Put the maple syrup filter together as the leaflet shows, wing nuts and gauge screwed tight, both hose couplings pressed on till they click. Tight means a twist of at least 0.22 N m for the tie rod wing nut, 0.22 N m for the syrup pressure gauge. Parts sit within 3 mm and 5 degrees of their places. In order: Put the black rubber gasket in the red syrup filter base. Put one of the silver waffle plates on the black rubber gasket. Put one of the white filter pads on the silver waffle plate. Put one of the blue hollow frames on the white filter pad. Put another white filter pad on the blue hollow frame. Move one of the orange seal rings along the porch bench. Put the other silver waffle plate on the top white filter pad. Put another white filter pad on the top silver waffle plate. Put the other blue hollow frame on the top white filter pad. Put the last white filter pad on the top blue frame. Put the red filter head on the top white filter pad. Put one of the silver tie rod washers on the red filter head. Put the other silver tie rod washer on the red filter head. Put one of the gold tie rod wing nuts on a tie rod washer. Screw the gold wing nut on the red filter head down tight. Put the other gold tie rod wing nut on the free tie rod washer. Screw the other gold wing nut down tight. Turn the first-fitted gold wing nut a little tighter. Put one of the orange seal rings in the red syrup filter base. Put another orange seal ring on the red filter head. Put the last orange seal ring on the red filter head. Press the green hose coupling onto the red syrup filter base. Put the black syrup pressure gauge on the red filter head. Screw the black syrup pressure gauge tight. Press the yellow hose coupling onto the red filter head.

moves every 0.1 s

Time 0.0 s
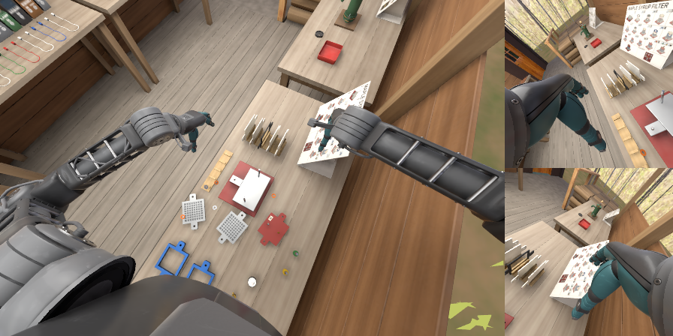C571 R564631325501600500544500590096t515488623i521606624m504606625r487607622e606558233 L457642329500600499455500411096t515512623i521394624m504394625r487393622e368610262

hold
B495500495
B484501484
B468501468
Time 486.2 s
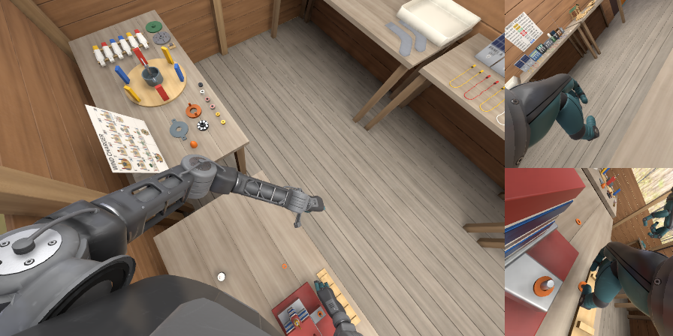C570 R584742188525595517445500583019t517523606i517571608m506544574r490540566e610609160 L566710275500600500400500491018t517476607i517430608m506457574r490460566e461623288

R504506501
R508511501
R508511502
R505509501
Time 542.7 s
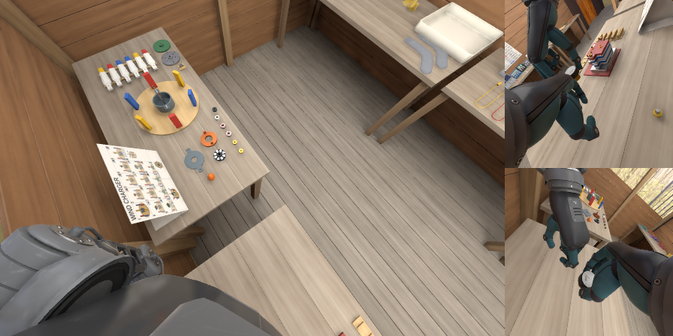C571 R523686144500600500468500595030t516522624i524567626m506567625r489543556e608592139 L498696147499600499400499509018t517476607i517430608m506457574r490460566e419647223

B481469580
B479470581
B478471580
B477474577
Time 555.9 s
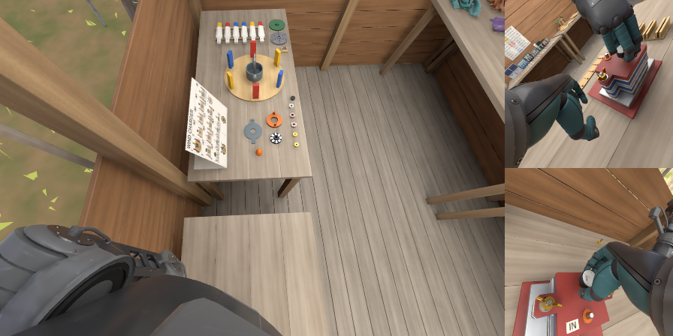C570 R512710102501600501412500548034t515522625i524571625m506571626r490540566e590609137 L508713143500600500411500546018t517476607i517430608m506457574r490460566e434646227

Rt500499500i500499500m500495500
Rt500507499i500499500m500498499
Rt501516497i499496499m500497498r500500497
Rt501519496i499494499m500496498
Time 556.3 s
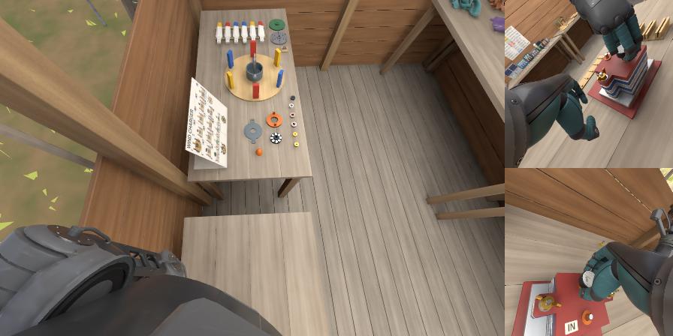C570 R512710102500600501412500547032t515522624i524570625m506570625r490540564e590609138 L508713143500600500411500546018t517476607i517430608m506457574r490460566e434646227

Rt501515496r500500497
Rt501516496i499494498m500494498r500500497
Rt501518496i499493498m500493498
R499500501500516500500t501519495m500492497r500500497
R499500501500537500500r500501497
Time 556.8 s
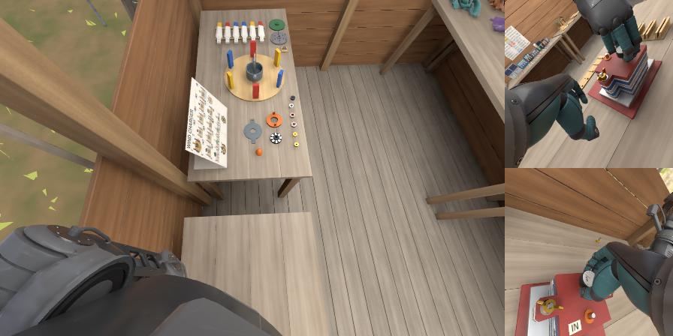C570 R512710102500600500420500560031t515523624i524569625m507569625r490540560e589609137 L508713143500600500411500546018t517476607i517430608m506457574r490460566e434646227

R499500501500550500500
R499500501500554500500t502518495i499493498r500501497e461510480
R499500501500554500500
R499499501501554500500
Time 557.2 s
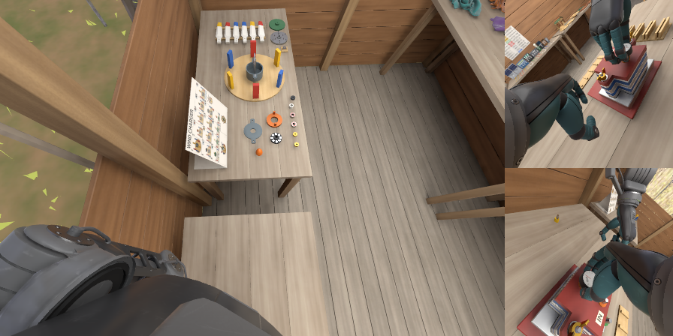C570 R512710102500600500484500599031t514523624i524569625m507569625r490541557e574613129 L508713143500600500411500546018t517476607i517430608m506457574r490460566e434646227

R500499500500555499500t503519496r500501499
R500499500500555499500e463501487
R500499500500554499500
R500499500500554499500
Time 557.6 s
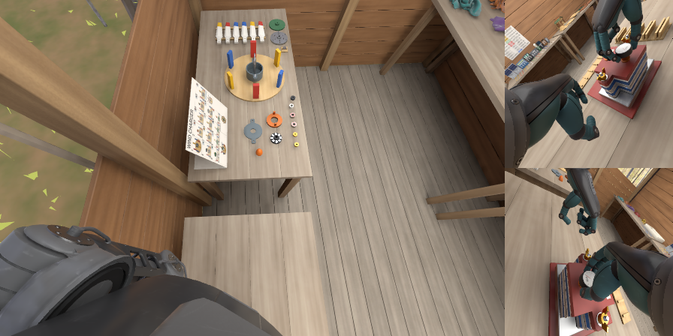C570 R512710102500600500558500581031t514523624i524569625m507570625r490542556e559613123 L508713143500600500411500546018t517476607i517430608m506457574r490460566e434646227

R500499500500555500500
R500499500500555500500e487495494
R500499500500554500500t504518495r500501500
R500499500500554500500
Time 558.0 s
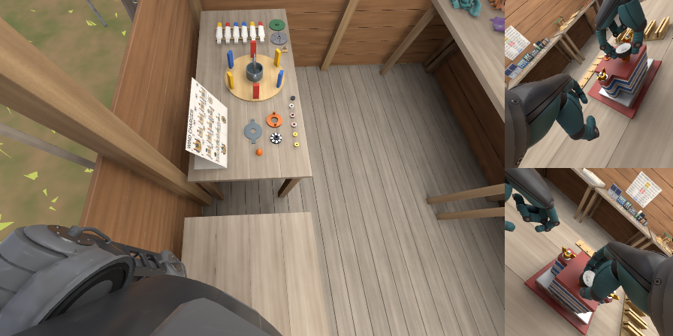C570 R512711102500600501599500516031t514524624i524570625m507570625r490543556e553611120 L508713143500600500411500546018t517476607i517430608m506457574r490460566e434646227

R500499500500554500500e501491494
R500499500499553500500t503516496m499493498
R500499500499534500500t501507498i499497499m500497499
R500498500500507500500t500499500i500501500m500501500
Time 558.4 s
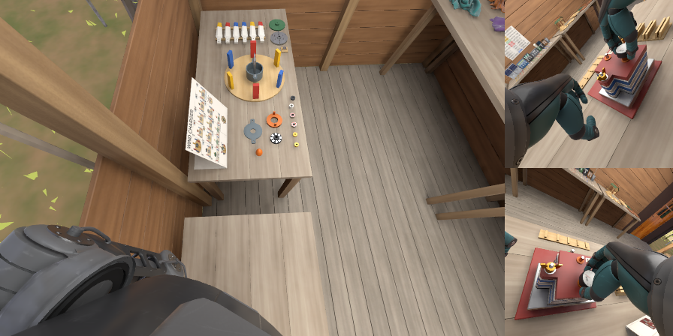C570 R512711102500600500591500458032t515523624i524570625m506570625r490543556e554607118 L508713143500600500411500546018t517476607i517430608m506457574r490460566e434646227

R500498500500478500500t500497500i500502500m501503500
R500499500500455500500t499496500i500504500m500504500e496510505
R500500500500444500500t499495500i500505500m500505500r500499503
R500500500500441500500r500498506
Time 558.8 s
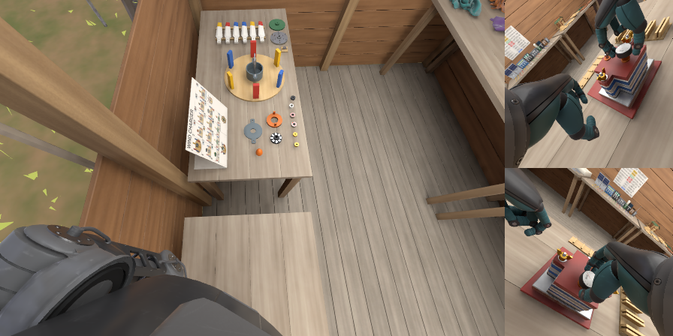C570 R512710102500600500598500521042t515518624i524575625m506575625r490542558e553610119 L508713143500600500411500546018t517476607i517430608m506457574r490460566e434646227

R500500499500441500500t500498500m500502500r500497507e507510508
R501500500500441500500r500498506
R501501501500441500500
R500500500500441500500r500500502
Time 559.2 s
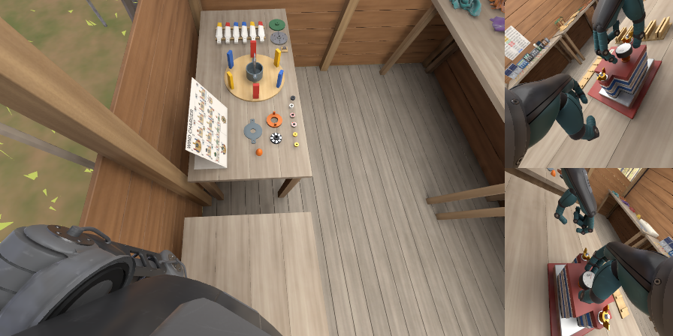C570 R512710102501600500547500588044t515517624i524576625m506576625r490540565e559613123 L508713143500600500411500546018t517476607i517430608m506457574r490460566e434646227

R500500500501441500500e534504514
R500500500500441500500r500500501
R500501500500441500500
R500500500499441501500t500502500i500499500m500498500e546495523
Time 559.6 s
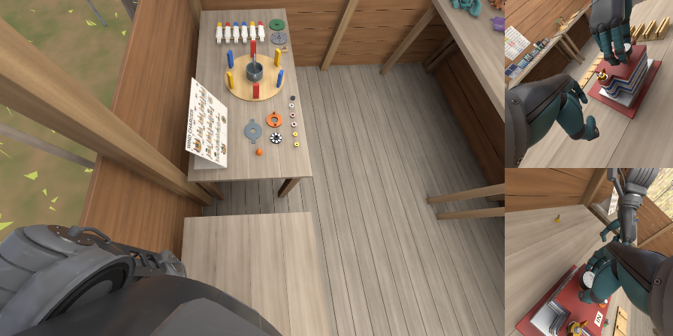C570 R512710102501600501463500593044t515517624i524576625m506576625r490540566e574613129 L508712143500600500411500546018t517476607i517430608m506457574r490460566e434646227

R500500500499442501500t500505500i500496500m500495500
R500501501499442500500
R500500500500458501500t500504500i500496500m500495500
R500499501500481502500t500504500i500496500m500495500
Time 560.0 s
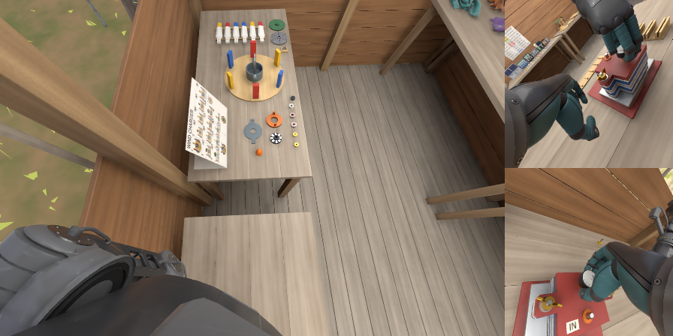C570 R512710102501600502412500548035t515522624i524572625m506571625r490540566e589609137 L508713143500600500411500546018t517476607i517430608m506457574r490460566e434646227

R498500501499496501500t500499500m500495500
Rt500498500i500496500m500501500
hold
R500500500i500496501
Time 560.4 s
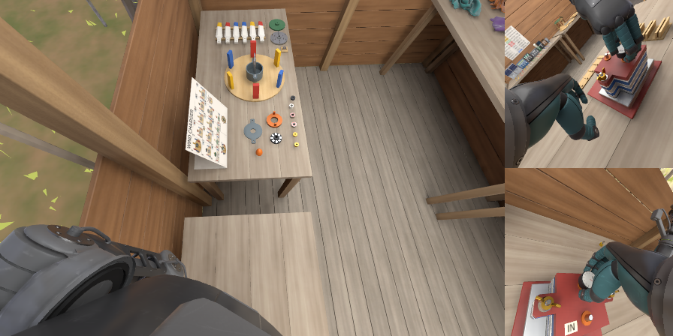C570 R512710102500600501412500547035t515519624i524569625m506571625r490540566e590609138 L508713143500600500411500546018t517476607i517430608m506457574r490460566e434646227

Rt500507499i500499500m500496499
Rt501512498i499497499m500492498r500500497
R501500500500501500500t501510499m500494499
R500500500500516500500t501510499i499496499m500495499r500500497
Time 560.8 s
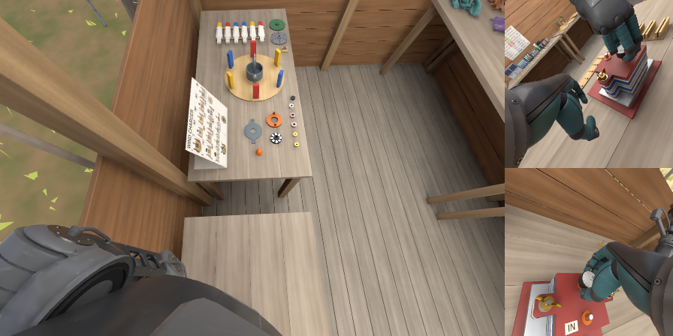C570 R512710102500600501413500549032t515522624i524569625m507569625r490540563e590609138 L508713143500600500411500546018t517476607i517430608m506457574r490460566e434646227

R500501500500537500500t501511498i499495499m500494499r500500497e477511489
R499501500500550500500t501512498i499494499m499493498
R500501500500553500500t502513497i499493498r500500497
R500500500500554500500t502516496m499492497r500501497
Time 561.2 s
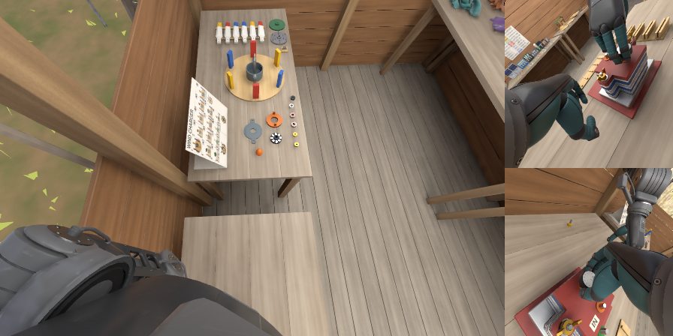C570 R512710102500600500465500594031t514522624i523568625m506569625r490540560e578613131 L508713143500600500411500546018t517476607i517430608m506457574r490460566e434646227

R500500500500554500500t503517496i499492498m500491497e458505481
R500500500500555499500r500501498
R500500500500555499500t502517496r500501498
R499500499500554499500
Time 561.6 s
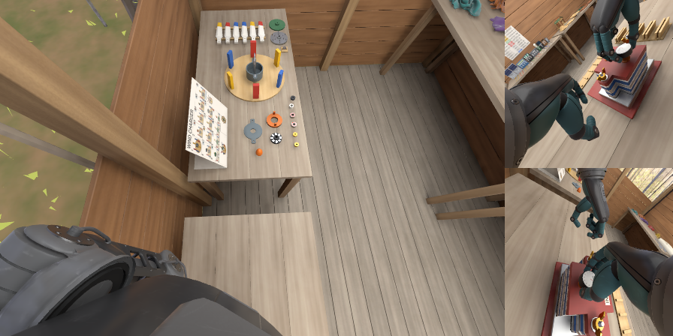C570 R512711102500600500542500591031t515523624i523568625m506568625r490542557e562613124 L508713143500600500411500546018t517476607i517430608m506457574r490460566e434646227

R499500499500554500500e474498491
R499500499500554500500r500501499
R500500500500554500500
R499500500499555500500e492494494
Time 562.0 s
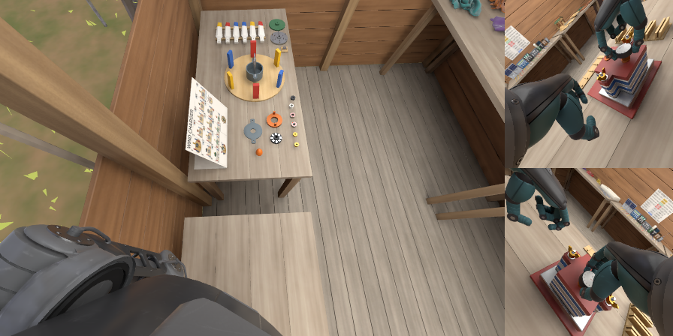C570 R512710102500600501594500535031t514523624i524569625m506569625r490543556e554611120 L508713143500600500411500546018t517476607i517430608m506457574r490460566e434646227

R499500499499555500500
R499500500500554500500
R499500500500552500500t502515497i499492498e506490495
R499499500500533500500t501507499i500496499m500496499
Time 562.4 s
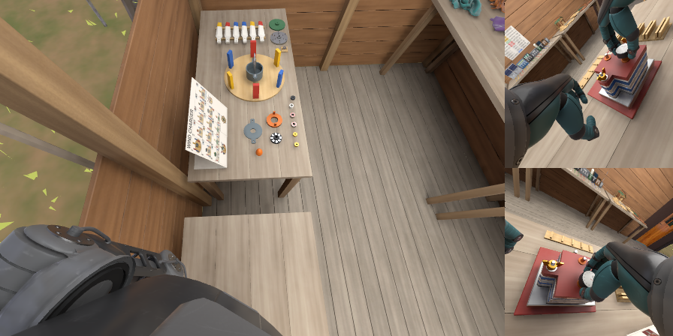C570 R512710102501600500592499461031t514523624i524569625m506569625r490543556e554608118 L508712143500600500411500546018t517476607i517430608m506457574r490460566e434646227

R499499500500507500500t500499500i500501500m500501500
R499499500500478501500t500498500i500503500m500503500
R499499500500455501500t500496500i500504500m500504500
R500500500500443500500t500495500i500506500m500506500r500499503e497511507
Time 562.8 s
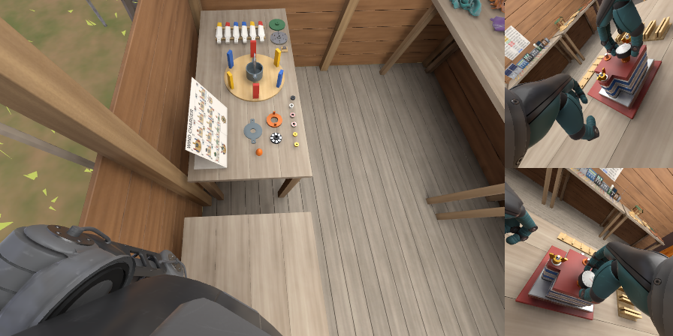C570 R512710102500600500600500500038t515520624i524573625m506572625r490543556e554608119 L508712143500600500411500546018t517476607i517430608m506457574r490460566e434646227

R500500501500441499500t500497500r500498506
R501500501500441499500i500503500r500498508
R500500499500441500500e514508508
R501501500500441500500r500500504
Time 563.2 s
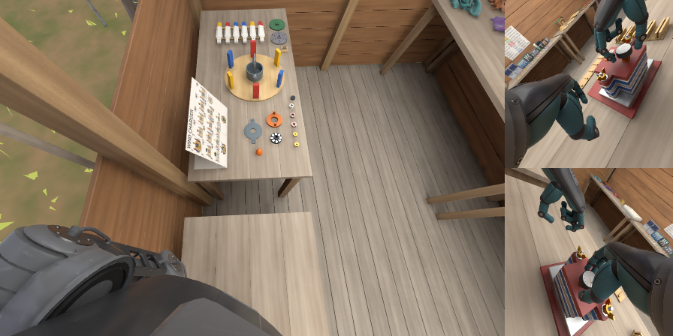C570 R512710102501600500565500576044t515517624i524577625m506576626r490540564e556612122 L508713143500600500411500546018t517476607i517430608m506457574r490460566e434646227

R501501501500441500500
R500500500500441500500r500500502
R500500500500441501500e541501518
R501500500500441501500
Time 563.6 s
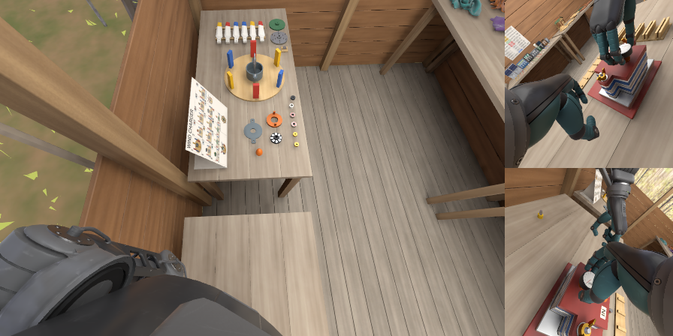C570 R512710102501600501484500599044t515517624i524577625m506577626r490540566e569614127 L508712143500600500411500546018t517476607i517430608m506457574r490460566e434646227

R501500500500441500500t500502500i500498500m500497500
R500500500499441500500t500505500i500495500m500494500e545493525
R500501501499442501500
R500501501499458501500t500505500i500495500m500494500
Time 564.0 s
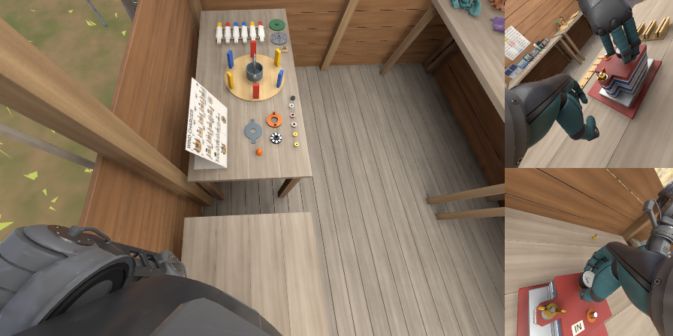C570 R512711102501600501416500554036t515521624i524572625m506571626r490540566e587611137 L508713143500600500411500546018t517476607i517430608m506457574r490460566e434646227

R499499500499481501500t500499500i500495500m500494500
Ri500495500m500499500
R500500501i500495500
Ri500497500
Rt501507499i499497499m500495498r500500499
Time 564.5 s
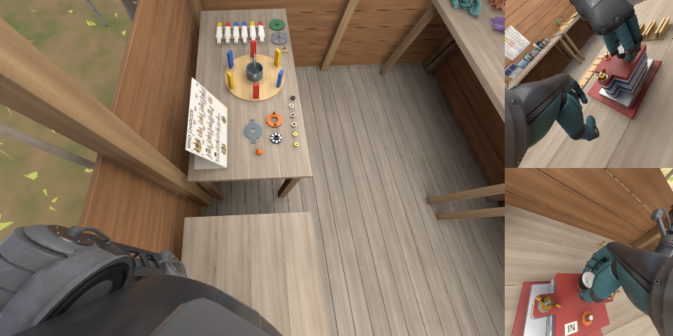C570 R512710102500600500412500547034t515520624i524568626m506569625r490540566e590610139 L508713143500600500411500546018t517476607i517430608m506457574r490460566e434646227

Rt501512498i499495498m500492498r500500497
Rt501510499i499496499m500494499
R500500500500501500500t501511498i499494498m500494498r500500497
R500500500500516500500t501513498m500493498r500500497
R500501500500537500500i499493498
